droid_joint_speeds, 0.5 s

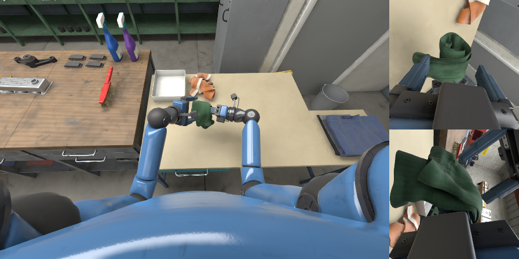R joints 9 4 99 77 -79 168, 540 -73 987, 39 90 -18, -36 32 87, 8. L joints -20 3 124 19 -76 91, 519 -23 1019, 58 -55 -59, 64 -13 75, 92. Torso joints 688. Base. Camera 95 -4 1596, 48 -3 -88, -6 -100 0

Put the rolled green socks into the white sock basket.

[0.00, 0.00, 0.00, 0.00, 0.00, 0.00, 0.94, -0.09, 0.07, -0.19, -0.09, 0.13, 0.04, 0.03, 0.000, 0.000, 0.000, 0.000]
